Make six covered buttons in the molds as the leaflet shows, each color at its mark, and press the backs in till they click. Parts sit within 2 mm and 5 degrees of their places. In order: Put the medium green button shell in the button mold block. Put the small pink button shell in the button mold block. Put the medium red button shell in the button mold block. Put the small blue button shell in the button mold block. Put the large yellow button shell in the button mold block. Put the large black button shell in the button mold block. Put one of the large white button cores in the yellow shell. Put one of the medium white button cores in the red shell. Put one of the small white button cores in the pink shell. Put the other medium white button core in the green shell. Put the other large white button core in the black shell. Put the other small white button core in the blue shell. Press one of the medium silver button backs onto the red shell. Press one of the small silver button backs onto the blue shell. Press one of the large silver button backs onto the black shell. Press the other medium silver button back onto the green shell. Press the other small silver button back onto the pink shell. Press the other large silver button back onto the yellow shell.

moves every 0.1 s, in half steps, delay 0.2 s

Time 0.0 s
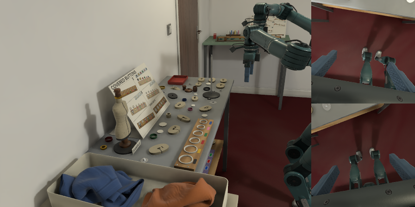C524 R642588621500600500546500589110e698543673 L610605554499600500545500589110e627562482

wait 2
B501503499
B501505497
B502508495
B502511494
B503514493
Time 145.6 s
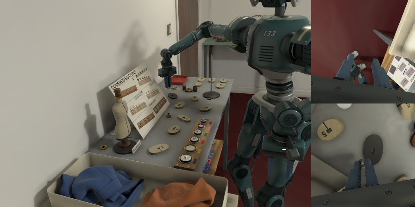C524 R514645643500600501584500554011e580560664 L592640415500600500408500539040e662560407

R531500393500480500500
R531502393498480499500
R533502394498478499500e455498478 Le500502500
R533500394500478500500
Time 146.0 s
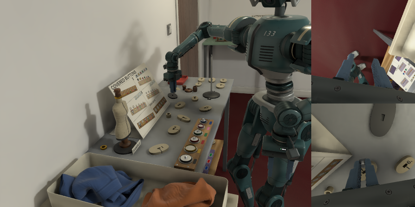C524 R521645620500600500574500567011e577560662 L592640415500600500408500539040e662560407

R530498394500478500500
R533502394500478500500
R531500393500478500500
R533500394498478499500e430504438
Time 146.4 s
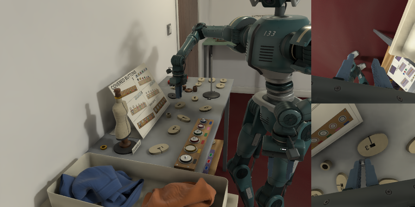C524 R528645597500600501563499578011e566561656 L592640415500600500408500539040e662560407

R533500394498478499500
R533498394500480500500
R533498394500480500500
R531500393498478499500
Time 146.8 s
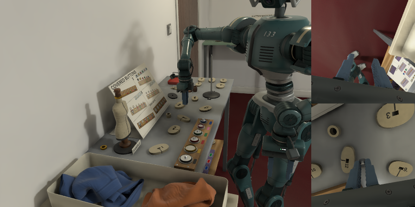C524 R535645575500600500549500587011e551562643 L592640415500600500408500539040e662561407

R531502393498478499500
R531500393498478499500e456510391
R532500395499480502500e464506393
R528502413499482502500
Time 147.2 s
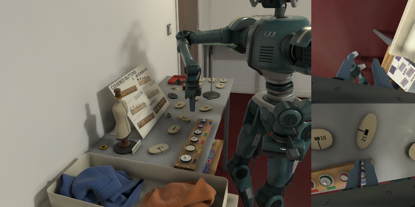C524 R542645552500600501535499594011e538565623 L592640415500600500408500539040e662561407

R521504436498486499500
R510502467
R504500488
hold
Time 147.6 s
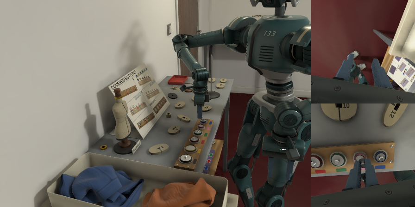C524 R548645533500600500522500598011e533567604 L592640415500600500408500539040e662560407

hold
R497524501
R498546499
R500544500
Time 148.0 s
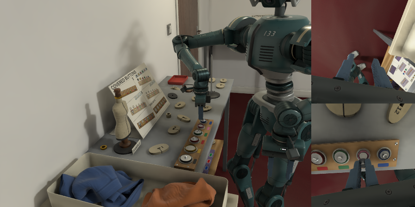C524 R549646532500600500522500598011e533567602 L592640415500600500408500539040e662560407

R500528500
R500516500
R500512500
R500512500
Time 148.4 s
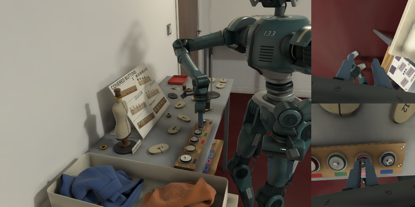C524 R548654532500600500522500598011e533572601 L592640415500600500408500539040e662560407

R500514500
R500520500
R500522500
R500522500
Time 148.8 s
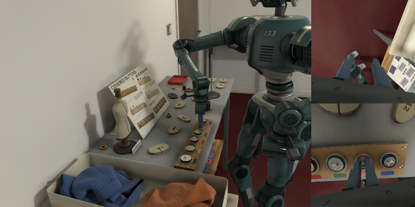C524 R548655532500600500521500598011e533572601 L592640415500600500408500539040e662560407

R500520500
R500512500500500500500
R500504500
R500496500
R500490500
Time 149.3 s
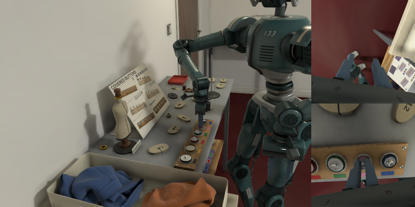C524 R548655532500600500521500598011e533573600 L592640415500600500408500539040e662560407

R500490500
hold
hold
R500504500
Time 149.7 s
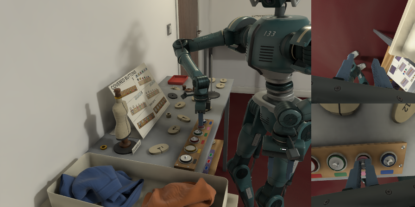C524 R548654532500600500521500598011e533572601 L592640415500600500408500539040e662560407

R500508500500500500510
hold
hold
hold
R500498500
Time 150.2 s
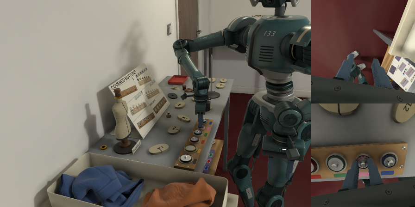C524 R548655532500600500521500598021e533572601 L592640415500600500408500539040e662560407

R499478502
R496458512
R488452543
R478460576500500500505
R472476596e524468599
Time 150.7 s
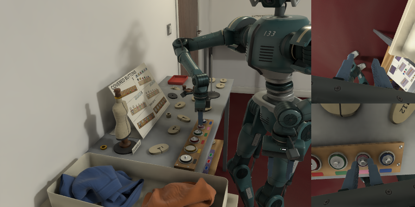C524 R548651532500600500521500598021e533570602 L592640415500600500408500539040e662560407

R471492604e535474605
R471498604e543482597
R468500605
R468502605
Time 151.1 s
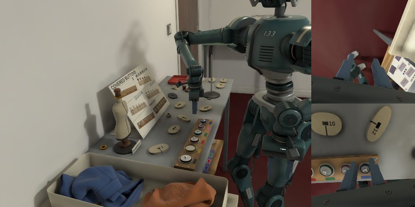C524 R543645548500600499521501598026e538564622 L592640415500600500408500539040e662560407

R466500604
R466500604
R466500604502504501500
R466502604503510504500
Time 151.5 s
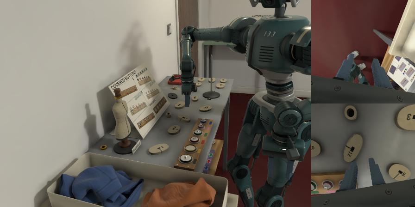C524 R535645573500600499521501598026e550561642 L592640415500600500408500539040e662561407

R464502603503516504500
R464500603503520504500
R463500602503522504500
R462500604502520505500
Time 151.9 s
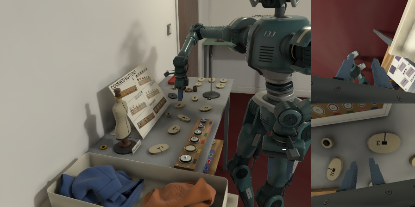C524 R528645595498600500528500596026e565561655 L592640415500600500408500539040e662561407

R460500603502520505500
R461500601504522504500
R459500600504520504500
R457500599503520504500
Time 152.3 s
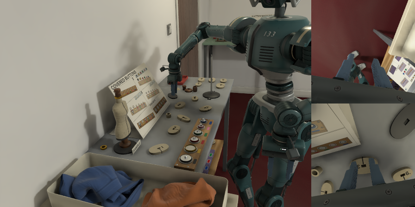C524 R521645614496600501540501592026e576561662 L592640415500600500408500539040e662561407

R457500599503520504500
R455500598503520504500
R454500598504520504500
R450502596504520504500
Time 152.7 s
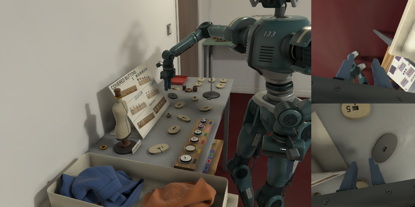C524 R511645638493600505555500583026e579560663 L592640415500600500408500539040e662561407

R450502596503520504500e467498486
R448508595503520504500e454500479
R449516589504520504500e445504471
R459528564504518504500
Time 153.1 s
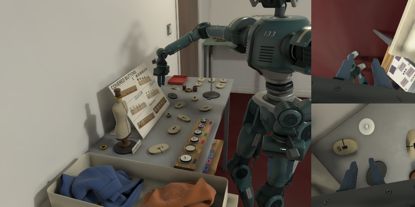C524 R500645659492599508567500574026e574561661 L592640415500600500408500539040e662560407

R473536540503512504500
R489528517502506501500
R497510505502502501500
hold
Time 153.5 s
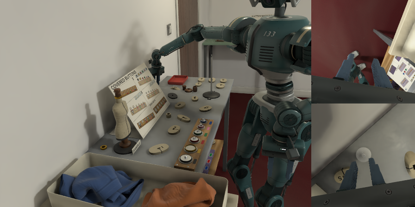C524 R492649673490599511575500566026e564563655 L592640415500600500408500539040e662561407

hold
R500522500
R497542501
R497544501
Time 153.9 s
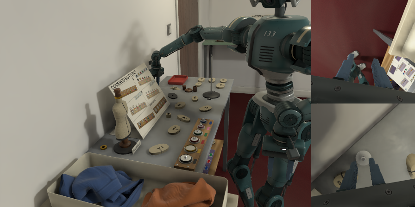C524 R491651675490599512576500565026e563563654 L592640415500600500408500539040e662561407

R498534499
R501520498
R500510500
hold
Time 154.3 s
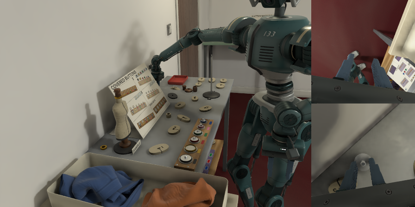C524 R491659675490599512576500565026e560568651 L591640415500600500408500539040e662561407

hold
R500500500
R500500500500500500474
hold
hold
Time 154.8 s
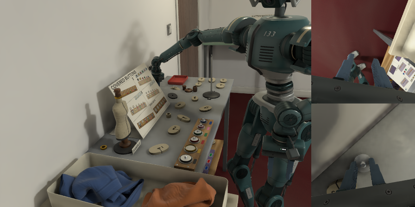C524 R491661675490599512576500565026e559568650 L592640415500600500408500539040e662561407

hold
hold
hold
R500488500 L496500498
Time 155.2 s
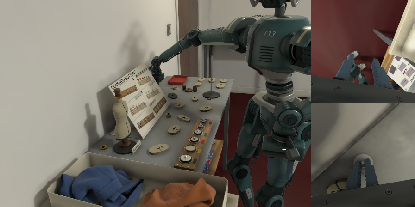C524 R491661675490599512576500565010e559568650 L592640415500600500408500539040e662561407

R500466500 L487500496
R511442492 L479500494
R531426478 L477500493
R555434461 L475500492
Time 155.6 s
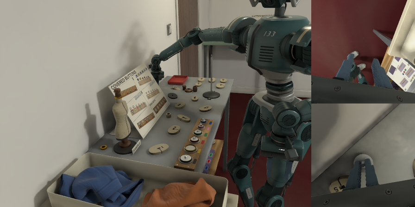C524 R491656675490599512576500565011e561567652 L590640414500600500408500539040e661561407

R574460445 L467500490
R583484436 L460500487e461498494
R584496430 L455500487
R583500427500500500500 L460500487
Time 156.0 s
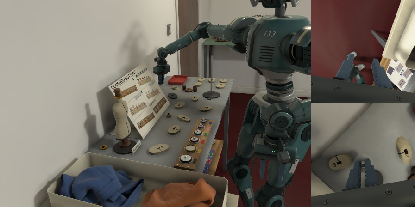C524 R504645665489599512576500565011e576560662 L583640412500600500408500539040e655562406

R582502425 L470502489
R578502420e547504510 L475500492
R573500416e535506506 L477500493502500501500
R570500414e522502504 L480500495
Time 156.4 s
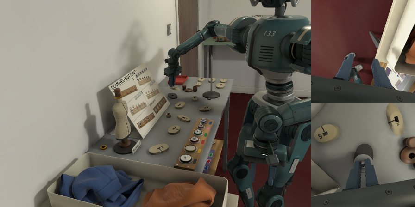C524 R521645650489599512576500565011e591560667 L576640409500600500408500539040e647562405

R566502412e508498502
R562502408e490500497
R553500403500500500500e468502493
R542500398
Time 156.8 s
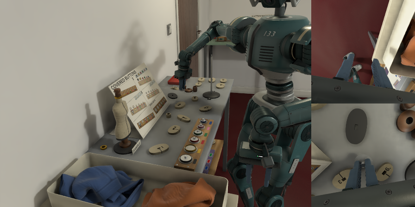C524 R536645631490599512576500565011e596560668 L573640408500600501408500539040e644562405

R534502396500496500500
R529500394498494499500
R522500393498494499500
R512500390500492500500e379502437
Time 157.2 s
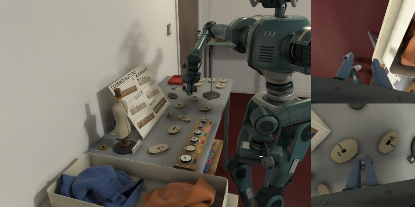C524 R545645610489599512575500566011e585561665 L573640408500600500408500539040e644562405

R502500389500492500500e377504419
R493500389498494499500e386504405
R488502389498494499500
R480500392498492499500
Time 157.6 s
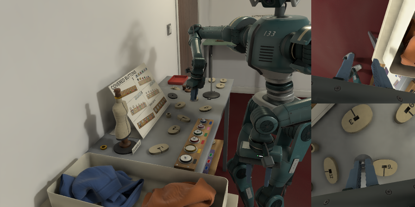C524 R547645589488599512572500570011e561562652 L573640408500600500408500539040e644562405

R478500393498492499500
R473498393498492499500
R471498392500492500500
R470500394500492500500
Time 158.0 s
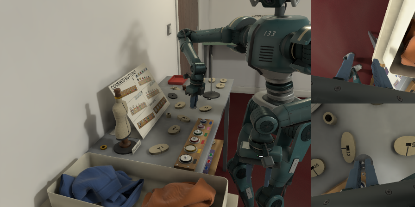C524 R543645563489599511568500574011e542564630 L573640408500600500408500539040e644562405

R470500395499492502500e471504401
R470500395497492501500e479500403
R469498393498492499500e487502402
R470498394500492500500e495512403
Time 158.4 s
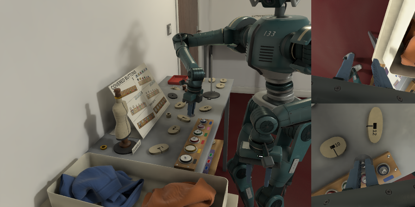C524 R537645540488599511564499577011e534565608 L573640408500600500408500539040e644562405

R475500394500492500500e501510404
R479502394 L500500500
R483500391499494502500
R490500390
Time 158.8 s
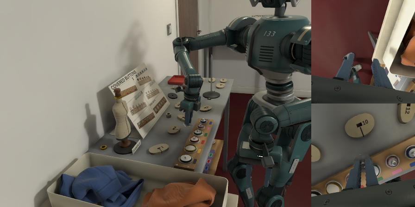C524 R531645517488599510559499581011e532567587 L573640408500600500408500539040e644562405

R496500391
R502502403498498499500
R505504422
R504504451
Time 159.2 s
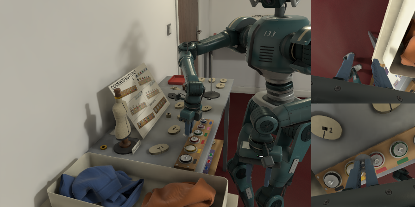C524 R529645494487599510557499582011e537569564 L573640408500600500408500539040e644562405

R504502479
R499500497
hold
hold
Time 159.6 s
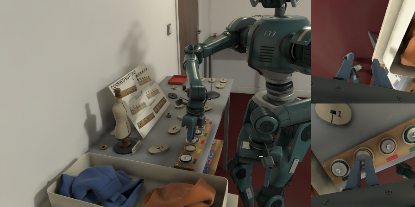C524 R530645485487599509557500582011e543571553 L573640408500600500408500539040e644562405

hold
R498524499
R498544499
R498542499
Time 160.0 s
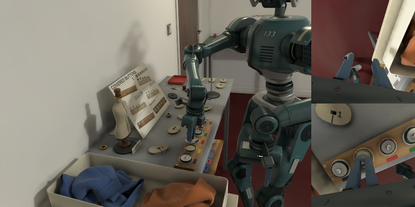C524 R530645485487599509557500582011e543571554 L573640408500600500408500539040e644562405

R500526500
R500516500
R501512498500500500510
R500506500500500500506
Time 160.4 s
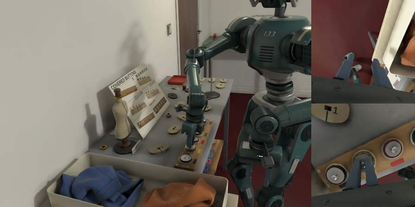C524 R530653485487599509557500582011e545575552 L573640408500600500408500539040e644562405

hold
hold
hold
R500502500
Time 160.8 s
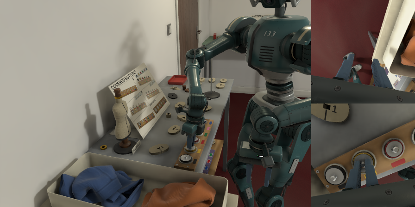C524 R530654485487599509557500582011e545576552 L573640408500600500408500539040e644562405

hold
R500498500496500494500
R500498500491500487500
R499500502487500482500
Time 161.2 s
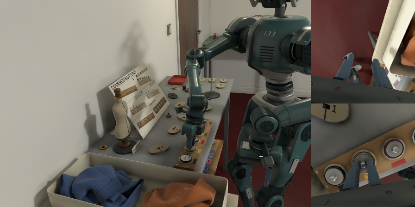C524 R530654485487599509557500582017e545576552 L573640408500600500408500539040e644562405

R498500499488500483500
R500500500492500489500
hold
hold
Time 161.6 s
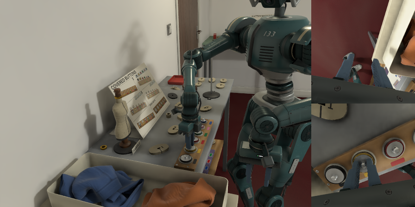C524 R530654485499600501557500582017e543578556 L573640408500600500408500539040e644562405

R501500498500500500483
hold
R500500500
hold
